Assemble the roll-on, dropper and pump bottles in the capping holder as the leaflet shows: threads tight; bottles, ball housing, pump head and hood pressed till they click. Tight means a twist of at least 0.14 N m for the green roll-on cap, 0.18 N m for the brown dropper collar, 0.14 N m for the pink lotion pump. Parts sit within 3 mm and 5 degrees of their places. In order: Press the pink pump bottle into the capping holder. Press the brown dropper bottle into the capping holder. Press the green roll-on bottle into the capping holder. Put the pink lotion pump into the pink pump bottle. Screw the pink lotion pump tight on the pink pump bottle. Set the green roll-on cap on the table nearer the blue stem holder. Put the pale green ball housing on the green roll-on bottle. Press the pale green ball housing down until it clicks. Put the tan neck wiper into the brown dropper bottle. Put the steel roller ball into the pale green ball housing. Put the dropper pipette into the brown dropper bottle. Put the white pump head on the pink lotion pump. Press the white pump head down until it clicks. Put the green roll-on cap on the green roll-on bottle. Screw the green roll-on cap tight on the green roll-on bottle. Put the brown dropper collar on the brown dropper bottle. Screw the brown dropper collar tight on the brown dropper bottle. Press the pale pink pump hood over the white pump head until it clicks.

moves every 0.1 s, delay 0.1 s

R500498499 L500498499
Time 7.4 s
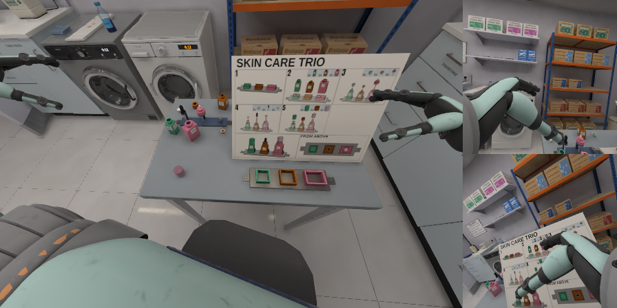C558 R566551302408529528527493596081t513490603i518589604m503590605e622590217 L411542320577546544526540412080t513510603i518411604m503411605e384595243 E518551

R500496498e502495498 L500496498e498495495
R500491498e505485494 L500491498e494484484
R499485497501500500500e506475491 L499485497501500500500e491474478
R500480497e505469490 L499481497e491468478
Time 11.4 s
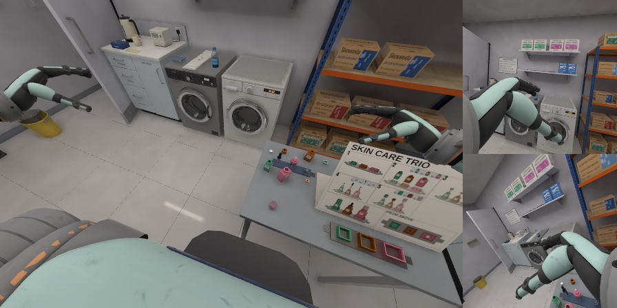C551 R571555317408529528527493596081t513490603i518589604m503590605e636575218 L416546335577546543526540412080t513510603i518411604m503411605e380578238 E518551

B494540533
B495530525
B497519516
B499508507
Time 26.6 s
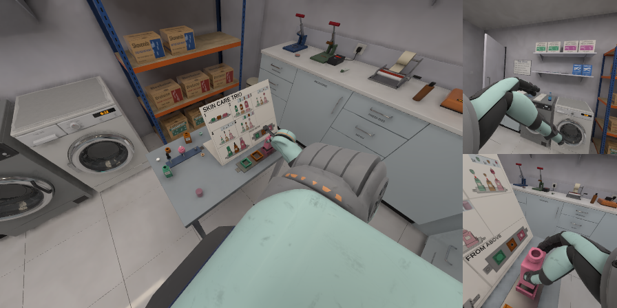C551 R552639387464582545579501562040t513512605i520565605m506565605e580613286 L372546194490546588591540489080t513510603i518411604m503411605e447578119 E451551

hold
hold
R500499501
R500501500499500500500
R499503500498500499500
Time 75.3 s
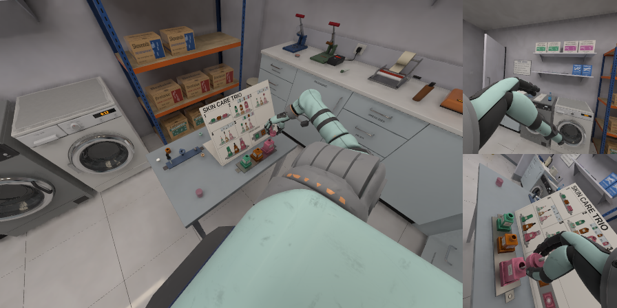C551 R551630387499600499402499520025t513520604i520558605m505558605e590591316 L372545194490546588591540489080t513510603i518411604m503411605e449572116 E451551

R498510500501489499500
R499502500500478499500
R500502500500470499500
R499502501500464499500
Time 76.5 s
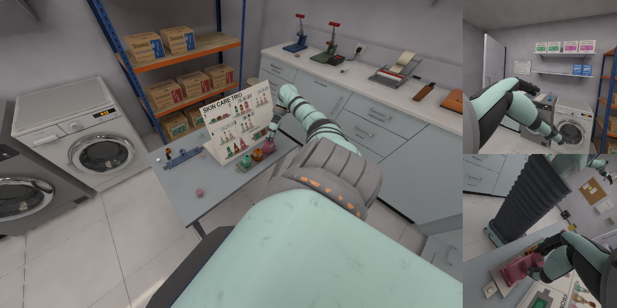C551 R551636387500600500448500415025t513520604i520558605m505559605e572582339 L372545194490546588591540489080t513510603i518411604m503411605e449572116 E451551

hold
hold
hold
hold
R498499500
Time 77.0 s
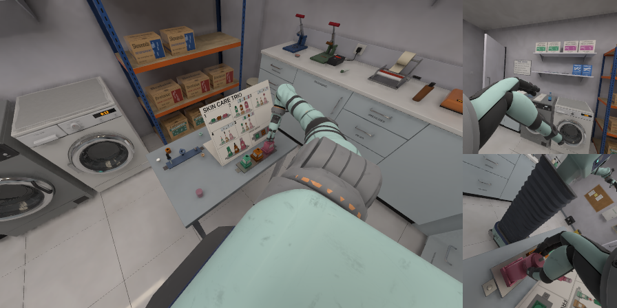C551 R551636387500600500452500412025t513520604i520558605m505559605e571582340 L372545194491546588591540489080t513510603i518411604m503411605e449572116 E451551

hold
hold
hold
R500502499
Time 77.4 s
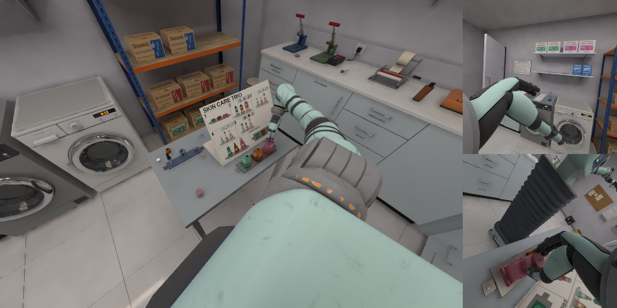C551 R551637387501600500452500413025t513520604i520558605m505559605e571582340 L372545194491546588591540489080t513510603i518411604m503411605e449572116 E451551

R500505499499500501500
R499504499
R499503500
R500502500
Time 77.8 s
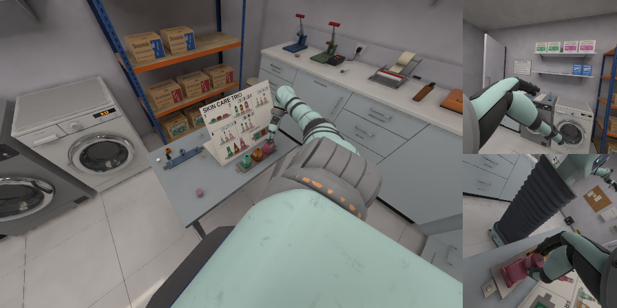C551 R551639387500600499452499413025t513520604i520558605m505559605e570583340 L372545194491546588591540489080t513510603i518411604m503411605e449572116 E451551

R500501499501502499500
R500500499501514499500
R500500499501528500500
R500500499501540500500
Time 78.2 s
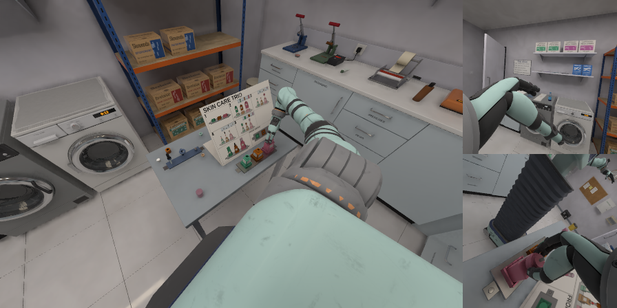C551 R551639387500600500439500421025t512520604i520558605m505559605e572584339 L372546194491546588591540489080t513510603i518411604m503411605e450572116 E451551

R501500499500548500500
R501500500500551501500e527517462
R500500500500552500500
R501500500500553500500
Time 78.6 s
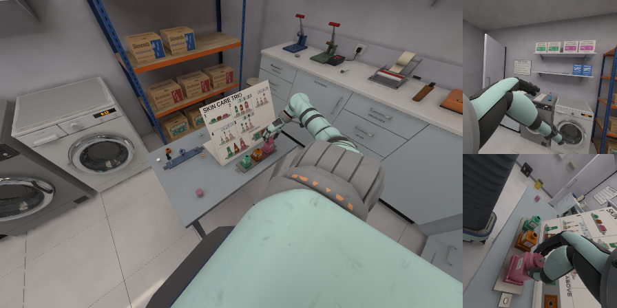C551 R551640387500600500402500480025t512520604i520558605m505559605e583590327 L372546194491546588591540489080t513510603i518411604m503411605e449572117 E451551

R501500500501553500500t504519495m499490497e518517456
R501500500501553500500
R501501499500553500500e507514464
R501501499500552500500
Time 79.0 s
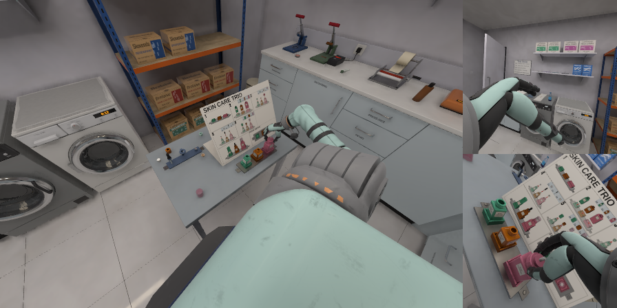C551 R551640387501600499417501556025t513521604i520559605m505560605e591596309 L372546194491546588591540489080t513510603i518411604m503411605e450572117 E451551

R501500499501552500500e491521476
R501500499501552500500
R501500499500553500500e466533490
R501500499500553500500
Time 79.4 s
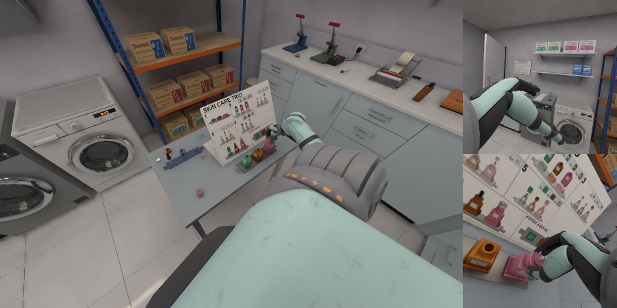C551 R551640387500600500480500598025t514522604i520560605m505560605e588604299 L372546194491546588591540489080t513510603i518411604m503411605e450572116 E451551

R501500500500553499500t500516495i498486496
R501500500500553499500
R501500499500553499500
R501500499499553499500t498518495i499488497
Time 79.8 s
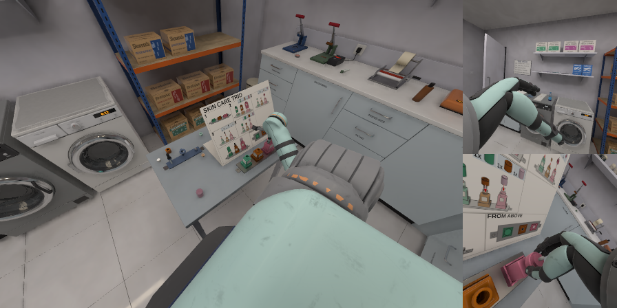C551 R551640387499600500556500583025t516520604i520559605m505558605e565618300 L372546194491546588591540489080t513510603i518411604m503411605e450572116 E451551

R500500499499552499500
R500500498499544499500
R500500498499534499500e460492520
R500500498499520499500
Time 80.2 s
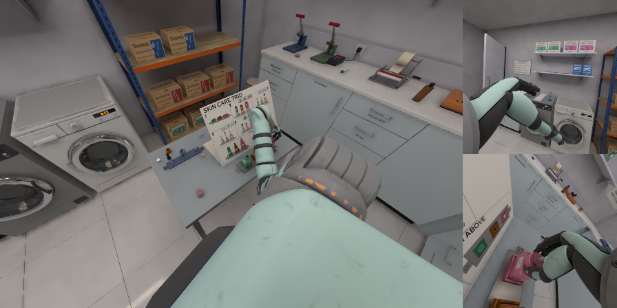C551 R551640387499600500597501526025t514520604i521558605m505558605e535621309 L372546194491546588591540489080t513510603i518411604m503411605e450572116 E451551

hold
hold
hold
Rt499515496i498492498m500494498
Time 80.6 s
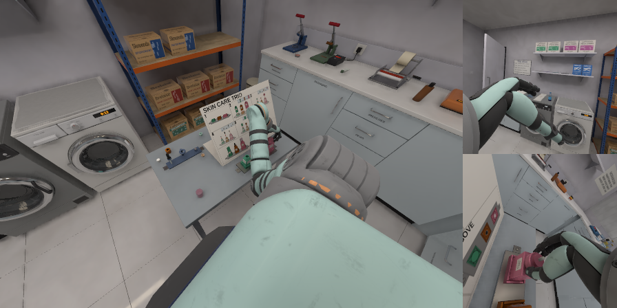C551 R551640387500600500599500514025t514520604i521558605m505558605e529619312 L372546194491546588591540489080t513510603i518411604m503411605e450572116 E451551

Rt499505499i499497499m500498499
Rt500499500i500501500m500501500
Rt500498500i500501500m500501500
Rt500498500i500501500m500501500
Rt499498500i500502500m500502500
Rt500496500i500504500m500504500
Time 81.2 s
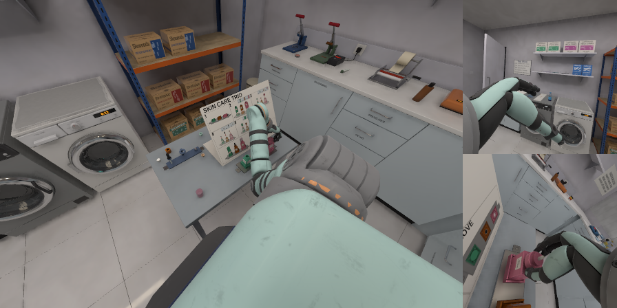C551 R551640387500600500599500515030t515517604i521560605m505560605e530619312 L372546194491546588591540489080t513510603i518411604m503411605e450572116 E451551

Rm500503500
Rt500498500
Rt499499500i499501500m500501500
R500499501500498500500
R501499501500486500500t498500500
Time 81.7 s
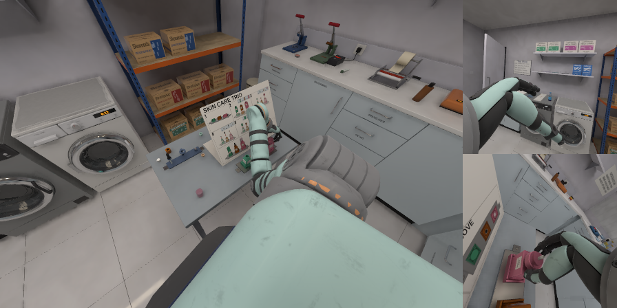C551 R551640387500600500599500515037t514514604i521564605m505563605e530619312 L372546194491546588591540489080t513510603i518411604m503411605e450572116 E451551

R501498500500472500500m500501500
R501498500500460501500e552507477
R501499500500451501500
R501499499500447501500
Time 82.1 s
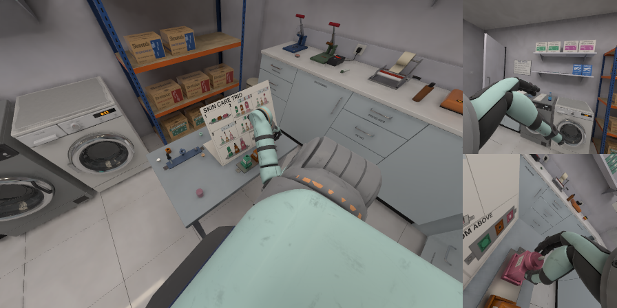C551 R551640387500600500586500550037t513514604i520564605m505564605e543622306 L372546194491546588591540489080t513510603i518411604m503411605e450572116 E451551

R501499499500447501500e575481481
R500499500500447501500
R500500501500446501500
R500499501500446501500
